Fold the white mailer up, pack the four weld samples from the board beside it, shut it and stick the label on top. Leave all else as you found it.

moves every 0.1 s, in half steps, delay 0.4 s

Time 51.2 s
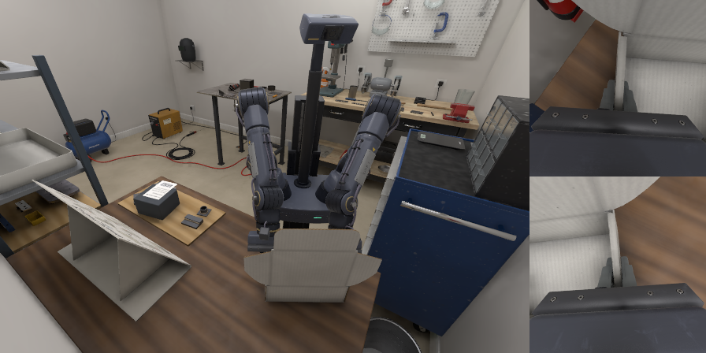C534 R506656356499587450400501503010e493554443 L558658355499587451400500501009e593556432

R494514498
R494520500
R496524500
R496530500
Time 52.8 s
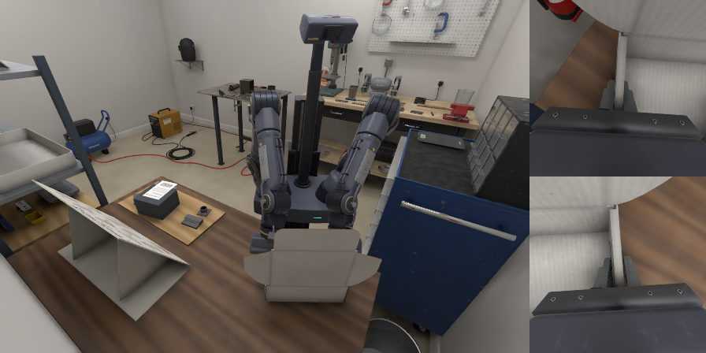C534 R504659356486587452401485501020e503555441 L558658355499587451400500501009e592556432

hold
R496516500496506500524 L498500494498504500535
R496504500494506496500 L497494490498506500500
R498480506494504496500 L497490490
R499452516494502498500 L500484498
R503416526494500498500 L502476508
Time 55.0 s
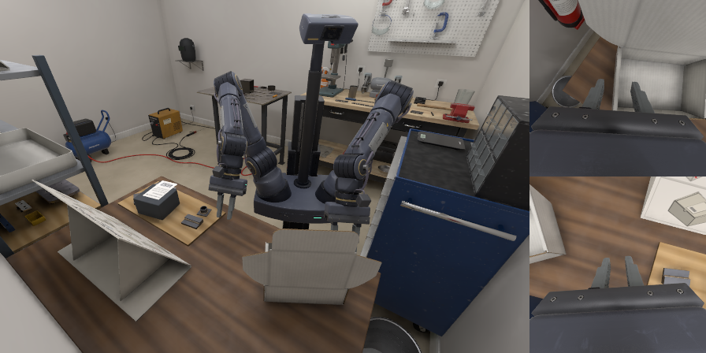C534 R469632395486589457403496522024e466552493 L559631361494587451400494503044e607549447

R416502573506514496500e490536562 L515464491504494530500
R414500575504514498500e497534560 L517460491504492530500
R418500575504512498500e501530552 L517462491504492528500
R415500577506514498500e503528546 L519462491506492528500
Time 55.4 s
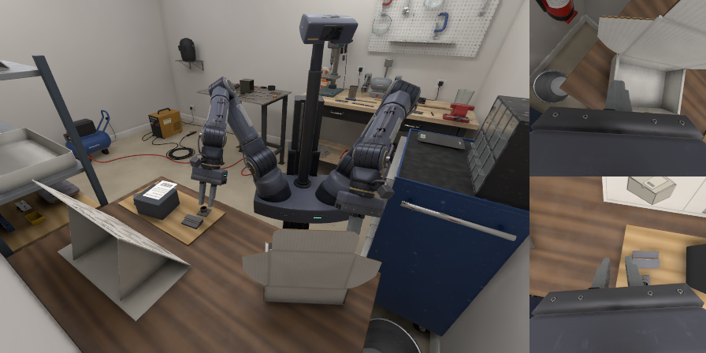C534 R450632411485591462405498531024e457560510 L562622360480586453403476497000e615549450

R416500575506514498500 L517462491506494530500
R416500573504514496500 L517462491504494530500
R416500575504514496500 L517462489504494528500
R416500575504514498500e499518520 L517462491504492528500
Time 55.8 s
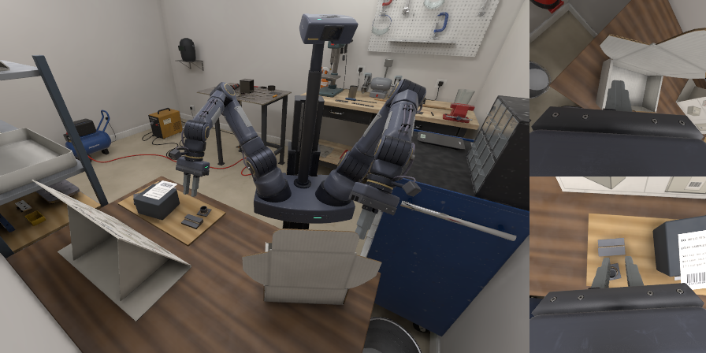C534 R432633426484593466408499540024e456568522 L565615358465582454410456491000e620550453

R418500573504512498500e495518516 L517464491504492530500
R416500573504512498500e491516510 L517464491504494530500
R414500575506514498500e488514503 L517462489504494530500
R416500573506514498500 L515462489504494528500
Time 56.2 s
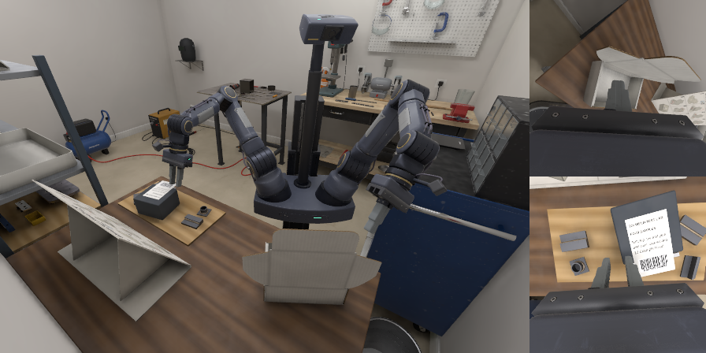C534 R414633442484594471413500549024e457573530 L568606355450574455423439485000e624550454

R418504573504514496500 L515466491504494528500
R428518564504512498500 L512470493505494524500
R443532551504508498500 L512474495505494520500
R468546528502504500500 L508482496503496514500
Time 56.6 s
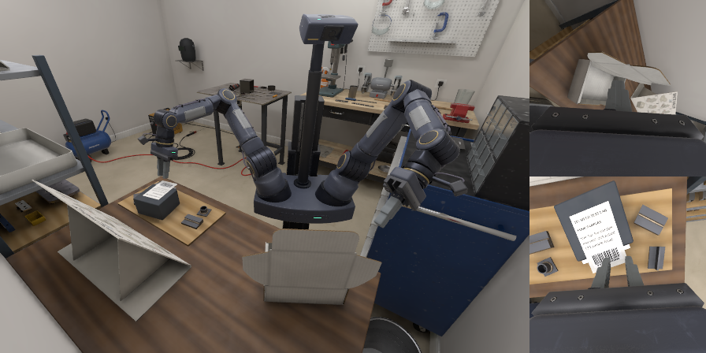C534 R396634458483595475417500557024e455577532 L571599353437563454438424479000e626551455

R489552511 L506488496501498510500
R502536502
Re496508504 L504498500
hold
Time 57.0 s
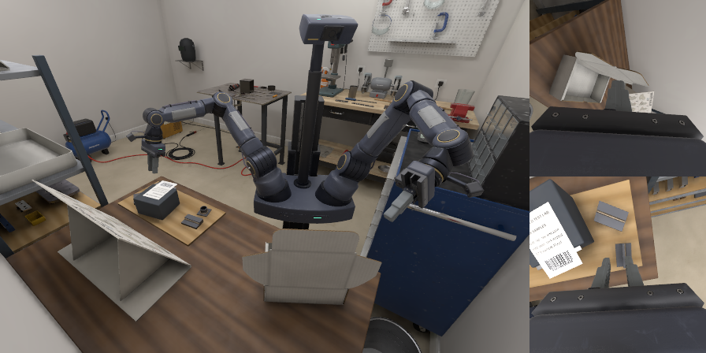C534 R379639472484597480423501563024e450582532 L574592351429552453455415473000e628551455

hold
hold
hold
R502498500 L504500500
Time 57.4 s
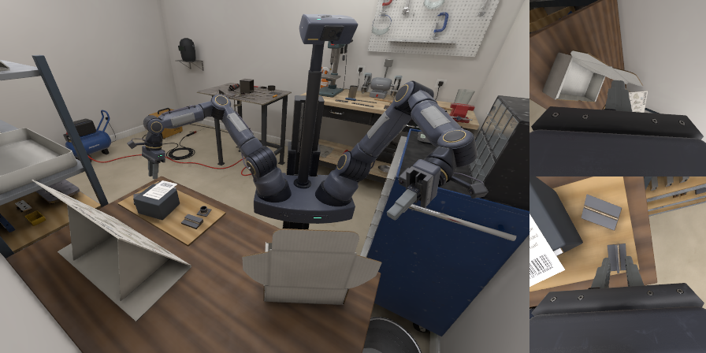C534 R379645472484597480423500564024e449584533 L574591351427550453458413473000e628551455

L506502500
R504498500
L502500502
hold
hold
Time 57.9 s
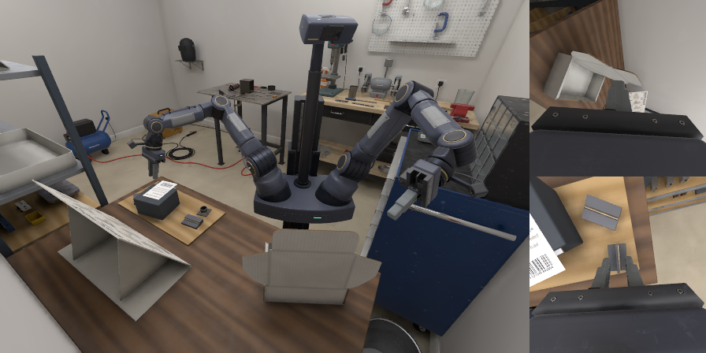C534 R379645472484597480423500564024e449584534 L575591351427550453458413473000e628551455

R502512502
R502528502
R504536502
R504536500
R504534500
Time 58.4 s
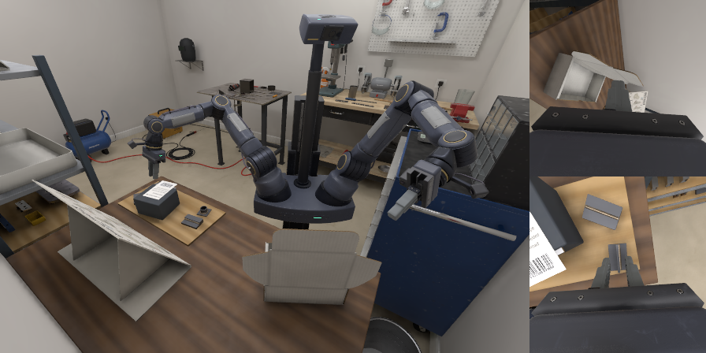C534 R379645472484597480423500564024e449584534 L575591351427550453458413473000e628551455

R502526502
R502514502
hold
hold
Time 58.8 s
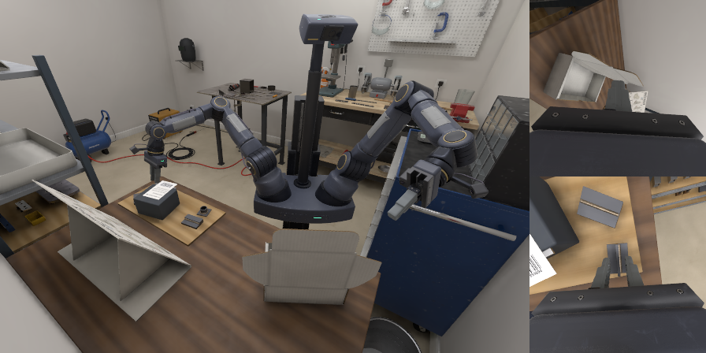C534 R380653472484597480423500564024e448587535 L575591351427550453458413473000e628551455

R502498500500500500476
hold
hold
hold
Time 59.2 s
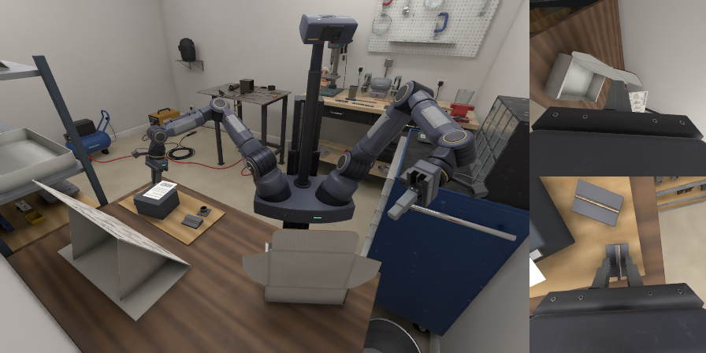C534 R380656472484597480423500564024e448587535 L575591351427550453458413473000e628551455

hold
hold
hold
hold
R500470502
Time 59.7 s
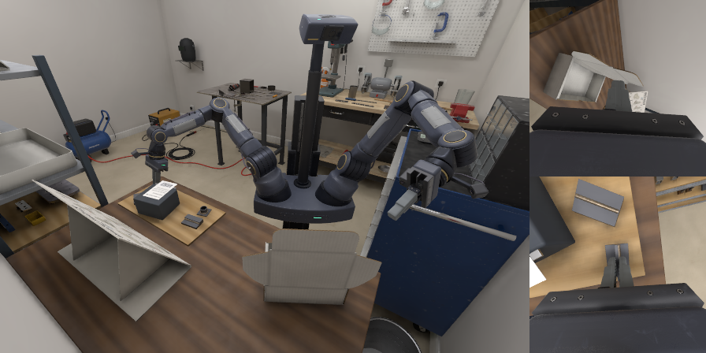C534 R380656472484597480423500564004e448587535 L575591351427550453458413473000e628551455

R502438502
R504408500e515470491
R510398495e517468487
R531414476500496500500e521464485
R557442457500494500500e525466487
R575470442500492500500e522472493
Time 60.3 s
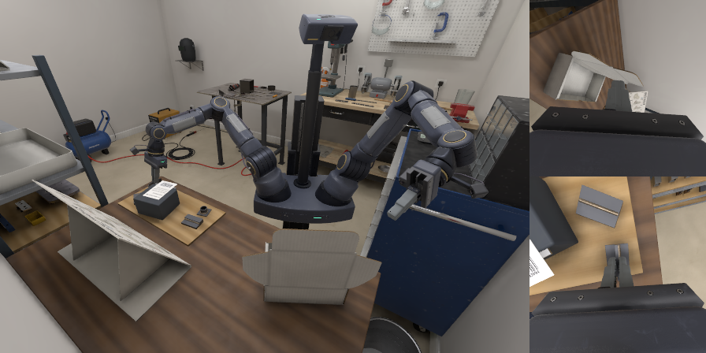C534 R380648472484597480423500564004e450583534 L575591351427550453458413473000e628551455

R586488431500488500500
R590498427500488500500
R592500427500488500500
R590498431498488500500e507484486
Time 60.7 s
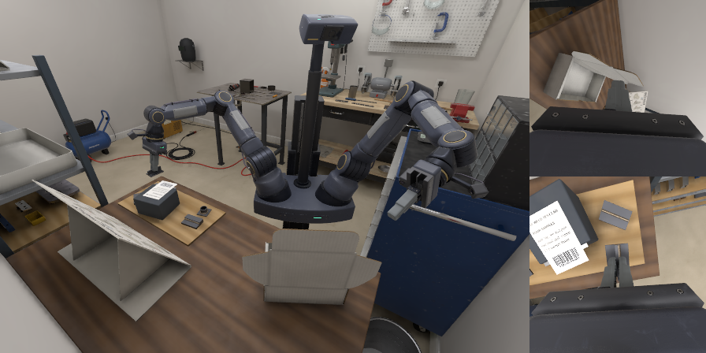C534 R388632466484597480421500561004e455576531 L575591351427550453458413473000e628551455

R592498429498488498500e501486482
R590496429500488498500e497482474
R590496429500488500500e496478466
R590498429498488500500e496476462
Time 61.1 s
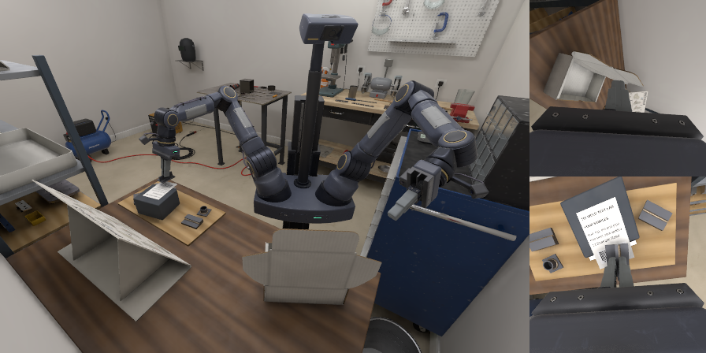C534 R407632451485597479416499554004e458571529 L575591351427550453458413473000e628551455

R588498431498488500500e497474456
R590498431500488500500e499472448
R592498427500488500500e504468438
R588498429498490498500e510468434
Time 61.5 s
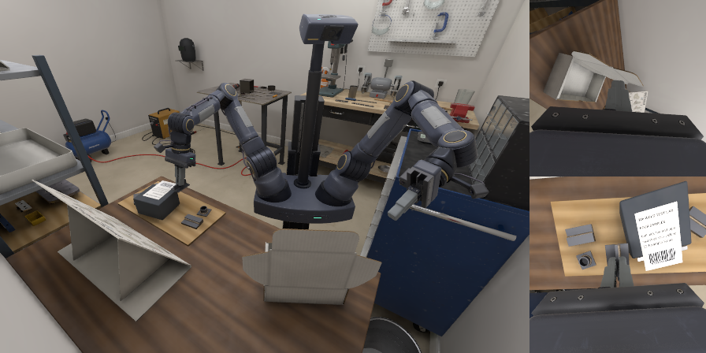C534 R426632435487597478412499547004e457567522 L575591351427550453458413473000e628551455

R588496429498490498500e516464431
R590496429498488500500e524464425
R590496431498488500500
R588498431500488500500
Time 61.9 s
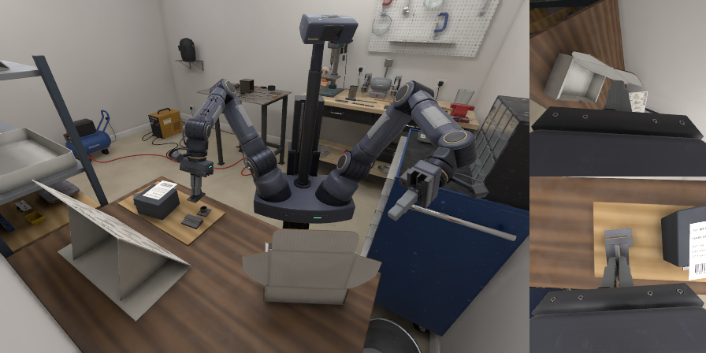C534 R445632420489597477408499539004e458560509 L575591351427550453458413473000e628551455

R588496429500488500500
R588496429498488500500
R590496427498488500500
R590496427498488498500
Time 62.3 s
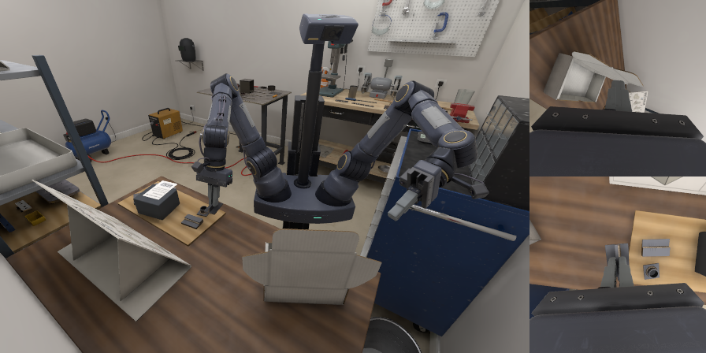C534 R464632405492597476405500532004e466552492 L575591351427550453458413473000e628551455

R590496427498488498500
R590496427498488500500
R588496429498490500500
R586498431498490500500e568508430
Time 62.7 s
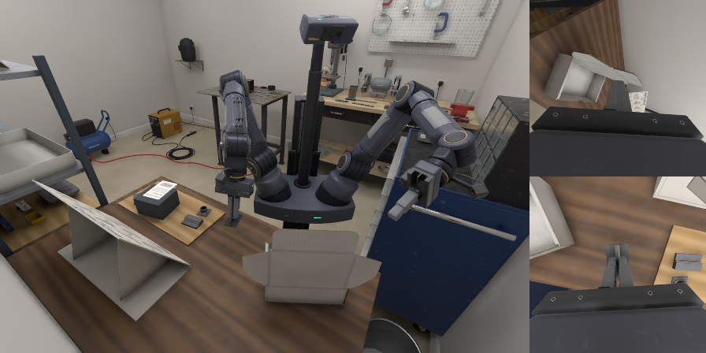C534 R483632390493597476403499524004e479547475 L575591351427550453458413473000e628551455

R588498429498488500500
R590496427498488500500
R586498431500488500500
R580510436500490498500
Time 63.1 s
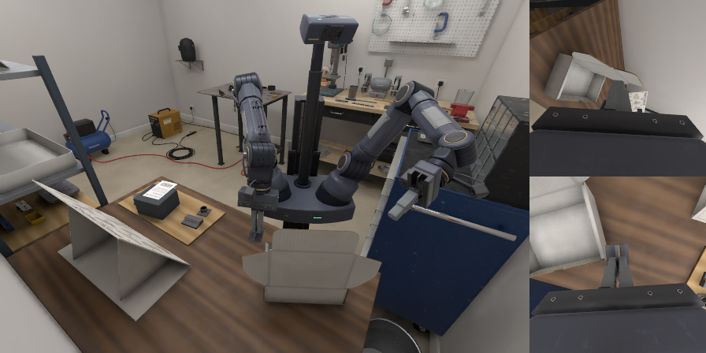C534 R502632375496597475401500516004e493548460 L575591351427550453458413473000e628551455

R569530444498490498500
R544562464
R521586483
R502588496
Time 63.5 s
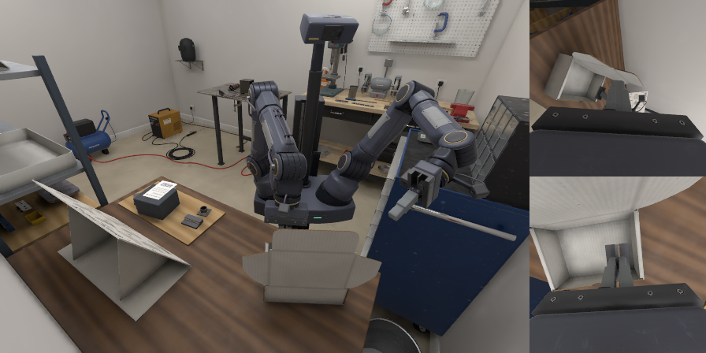C534 R519632361497597475400499508004e503551449 L575591351427550453458413473000e628551456

R498574502
R498552504
R498534504
R498514502
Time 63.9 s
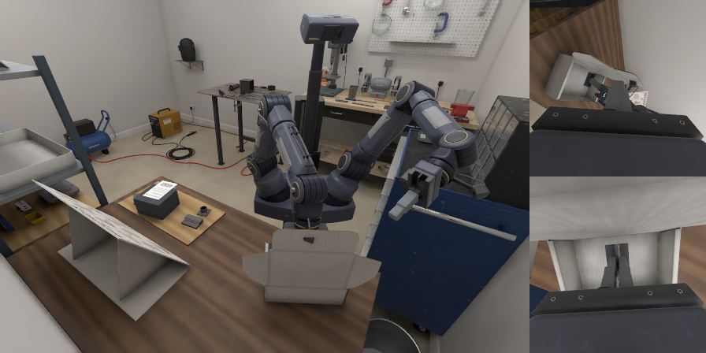C534 R530647352499597474400500504004e512559436 L575591351427550453458413473000e628551456

hold
hold
hold
R498500502
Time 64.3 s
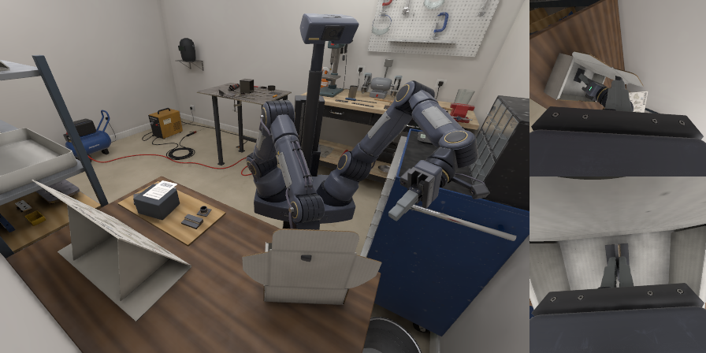C534 R530657353499597474400500504004e513561434 L575591351427550453458413473000e628551456

R496500504
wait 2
R496500502
hold
R500498502
hold
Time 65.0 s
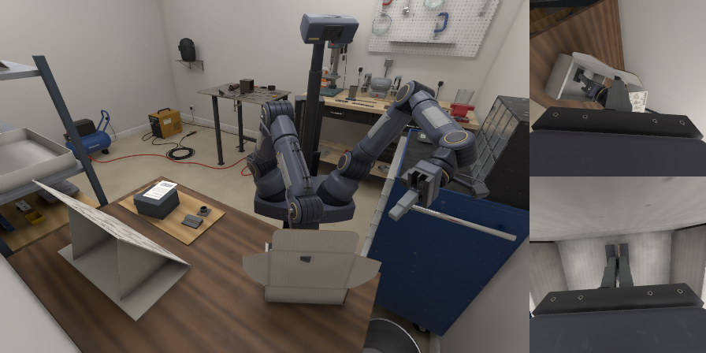C534 R530657353499597474400500504004e513561434 L575591351427550453458413473000e628551456

hold
hold
R500498502500500500516
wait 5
R498498502
R498480502
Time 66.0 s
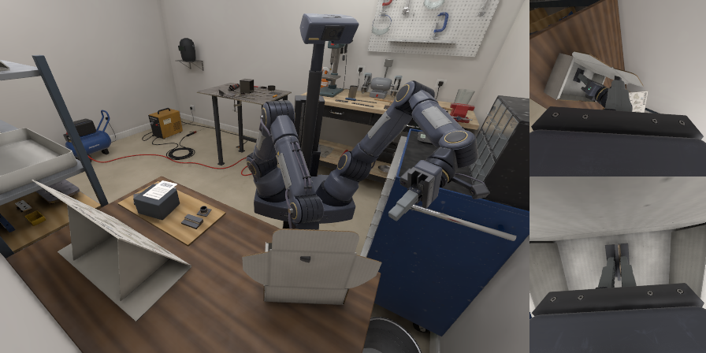C534 R530657353499597474400500504017e513561434 L575591351427550453458413473000e628551456

R498456502
R498426502
R496406504500498500522
R481412517500500500500
R466430532500502500500
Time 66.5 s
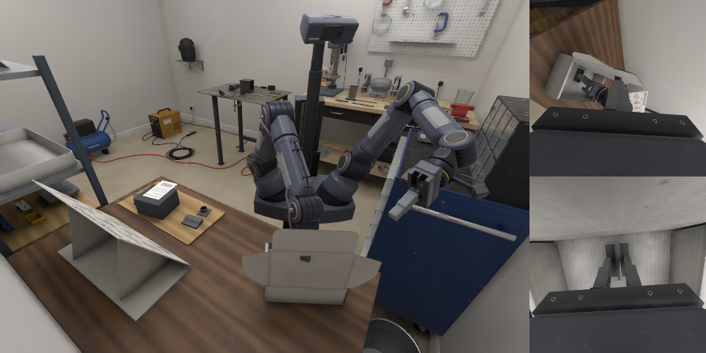C534 R530655353499597474400500504020e512560435 L575591351427550453458413473000e628551456

R445460551500504500500
R428484566500506500500
R420496574500506500500
R418498575500506500500
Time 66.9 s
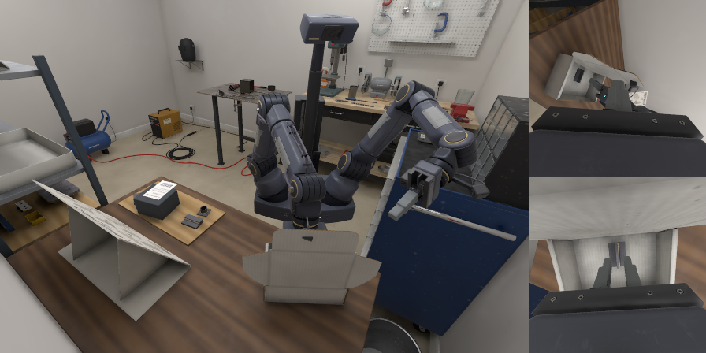C534 R527637355499597474400500504020e507554443 L575591351427550453458413473000e628551456

R418500573502506500500
R418500575502508500500
R420500576
R418498575500506502500 L500498502
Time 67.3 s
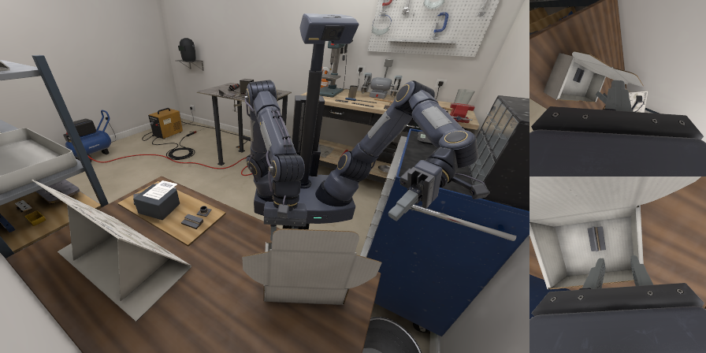C534 R512634368498596474400500507042e495548457 L575591351427550453458413473000e628551455

R418498575500508502500
R420498576502508500500
R418500575502506500500
R420500574500506500500
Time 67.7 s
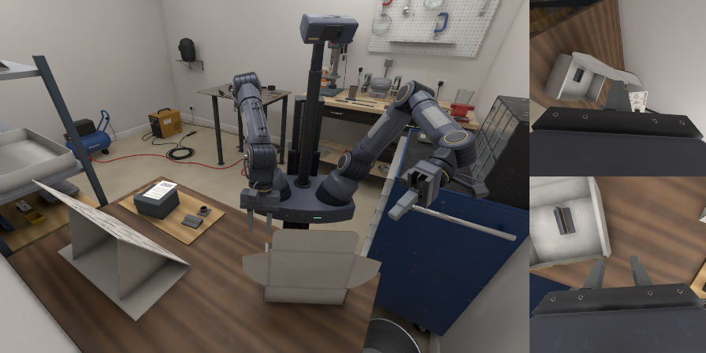C534 R495634384498597474401501512042e482547472 L575591351427550453458413473000e628551455

R420498574500506502500
R420498576502506502500
R420498576502506500500e453542583
R420498574500508500500
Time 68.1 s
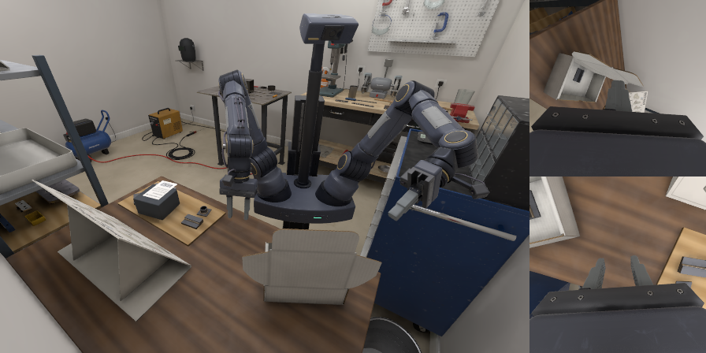C534 R478634399496597474401501517042e468550489 L575591351427550453458413473000e628551455

R420500574500508500500
R422502574502506502500
R432514562502504502500
R447530549500504502500e498526540
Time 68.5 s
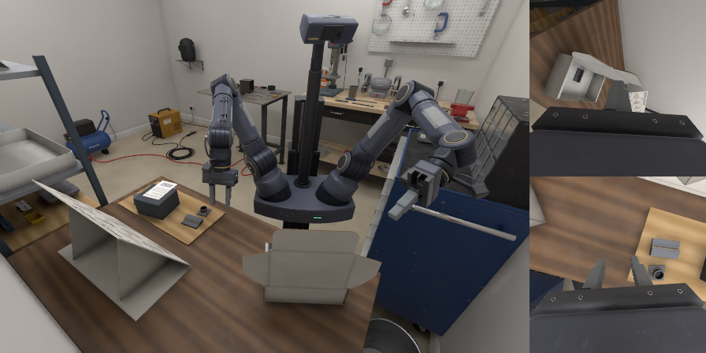C534 R460634415495597474402501521042e458559508 L575591351427550453458413473000e628551455

R468546530500504500500e497514518
R489550513e498498496
R500536502e501492488
hold
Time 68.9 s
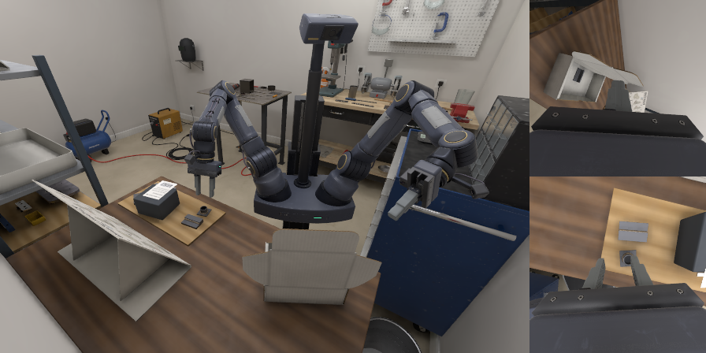C534 R445636428494597475403500525042e456567521 L575591351427550453458413473000e628551455

hold
hold
hold
hold
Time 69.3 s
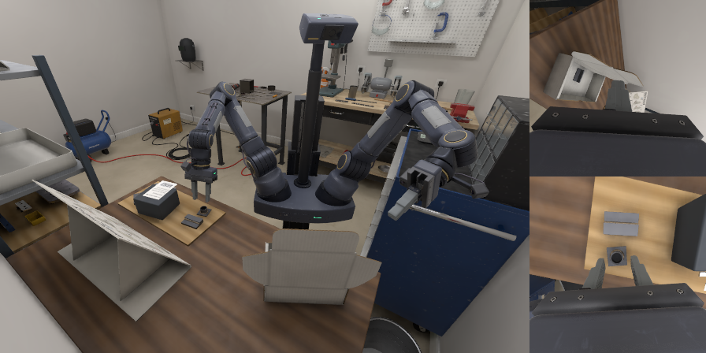C534 R442645431494597475403500526042e456567520 L575591351427550453458413473000e628551455

hold
R502500500
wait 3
R502512502
R504528502
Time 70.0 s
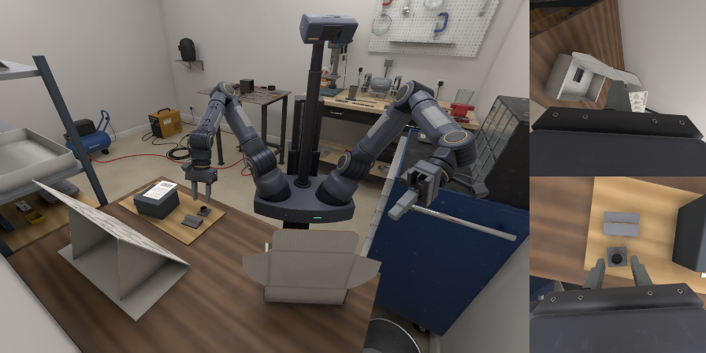C534 R442645431494597475403500526042e456566520 L575591351427550453458413473000e628551455

R504536502
R504538502
R504534502
R502526502
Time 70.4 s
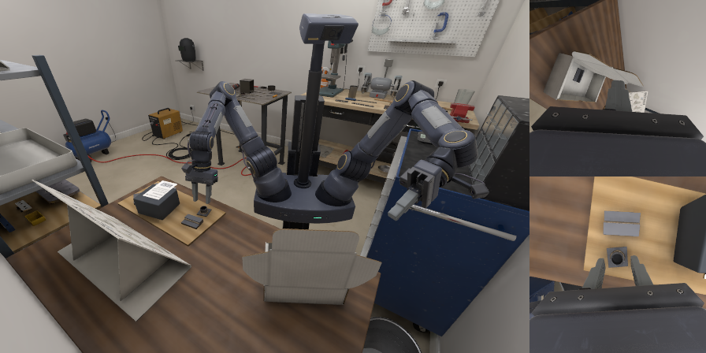C534 R443648431494597475404500526042e456566519 L575591351427550453458413473000e628551455

hold
R500502502
hold
R500500502500500500472
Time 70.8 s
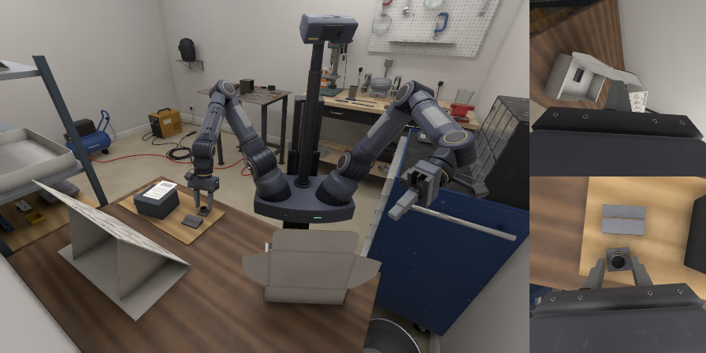C534 R443655431494597475403500526042e457564516 L575591351427550453458413473000e628551455

hold
hold
hold
R502498502
hold
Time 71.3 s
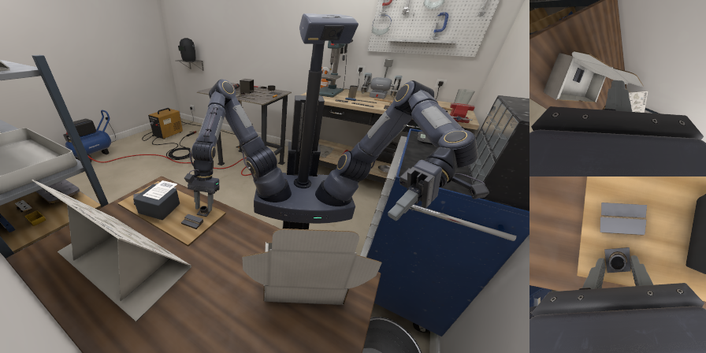C534 R443656431494597475403500526040e457563514 L575591351427550453458413473000e628551455

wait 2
R500472500e497512518
R500440500e498518532
R502412498e500520536
R510400495e499514524
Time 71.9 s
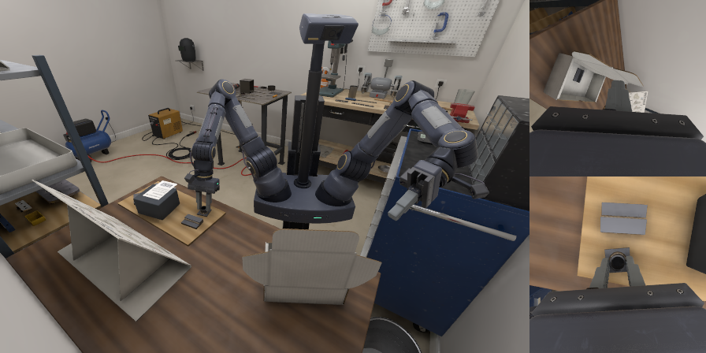C534 R443656431494597475403500526027e457563514 L575591351427550453458413473000e628551455

R531412478500498500500
R552440459500496500500
R574470440500494500500
R586488431500494500500
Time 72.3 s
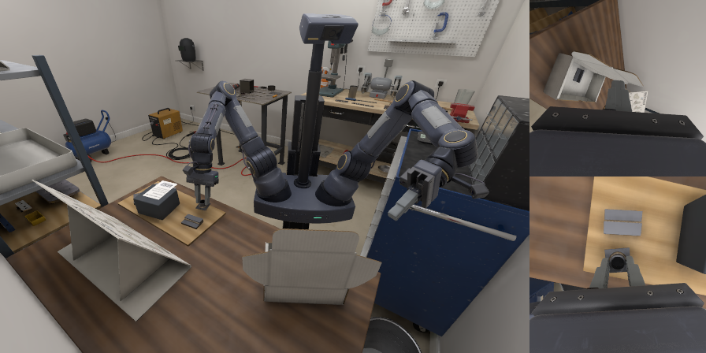C534 R443642430493597475403500526027e456567521 L575591351427550453458413473000e628551455

R590498427500494500500
R592500425498494500500
R592498427498494500500
R588498431498494498500
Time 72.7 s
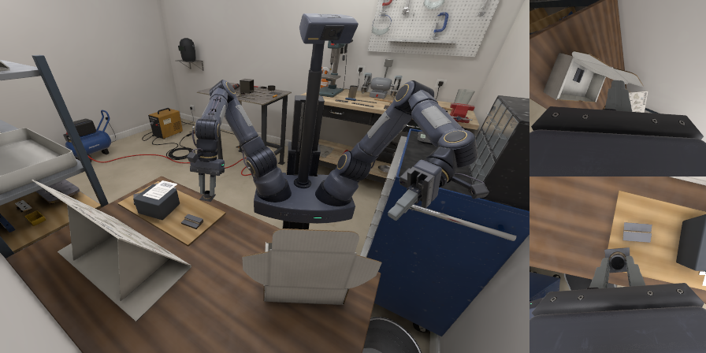C534 R455631421494597475403500523027e458560510 L575591351427550453458413473000e628551455

R590498429498494498500
R588498429498494500500
R590498427500494500500
R588498429500494500500
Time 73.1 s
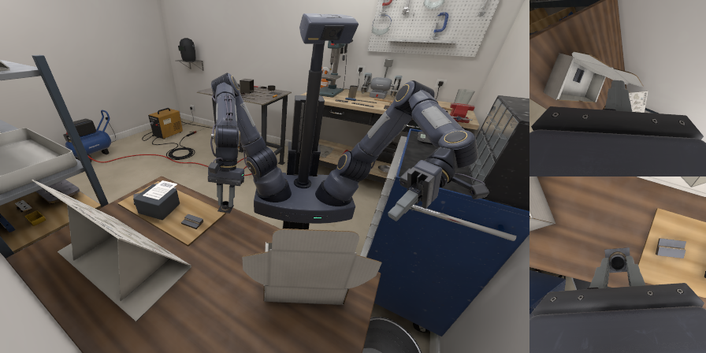C534 R472632407494597475402499520027e464553496 L575591351427550453458413473000e628551455

R590498427498494500500e575494422
R588498429498494500500e574500428
R588496429498492500500e570506428
R588496429498494498500e566512428
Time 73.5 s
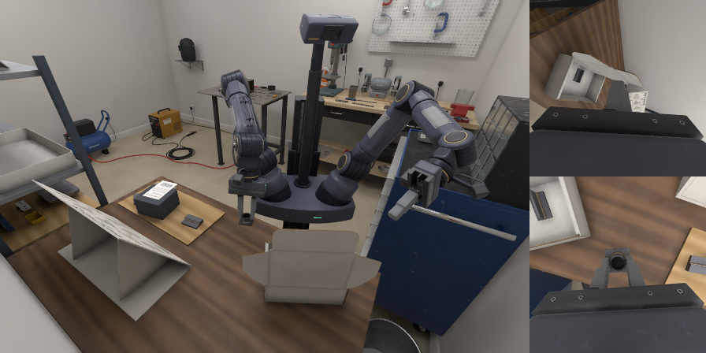C534 R494632390496597475401500515027e480547473 L575591351427550453458413473000e628551455

R588498429498494498500
R586498429498494500500
R586498429500494500500
R584500431500494500500
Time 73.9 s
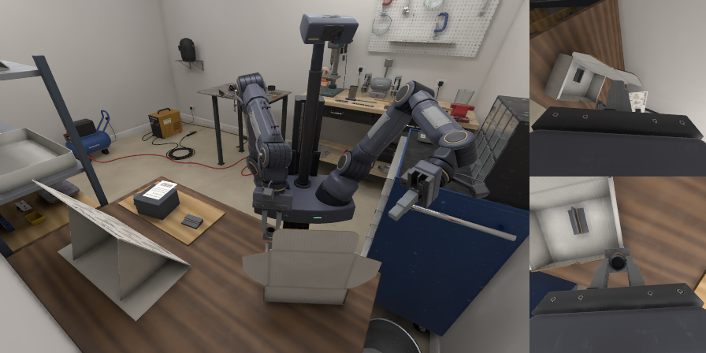C534 R513631374497597475401499510027e496548458 L575591351427550453458413473000e628551455

R578516436498494498500
R563536448498496498500
R538566468498498500500
R519590485498498500500
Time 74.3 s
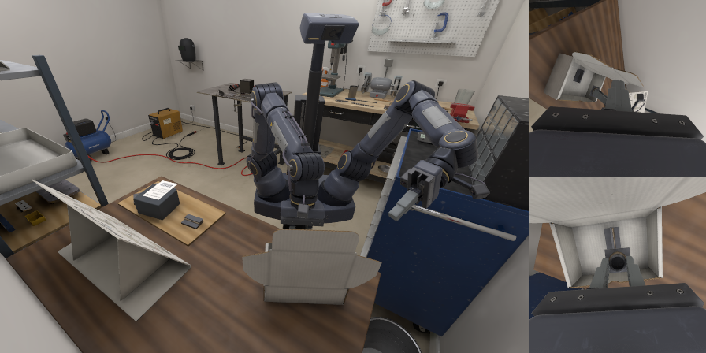C534 R530632361498597475400500507027e506552447 L575591351427550453458413473000e628551455

R502586498
R496566502
R496546504
R498532504
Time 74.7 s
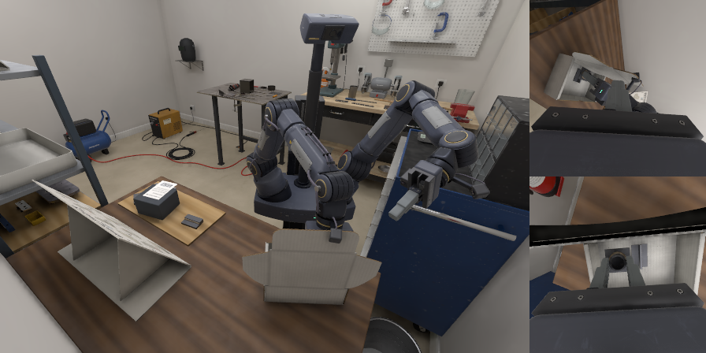C534 R544642349499597475400500504027e518563433 L575591351427550453458413473000e628551456

R498514502
R498504502
hold
hold
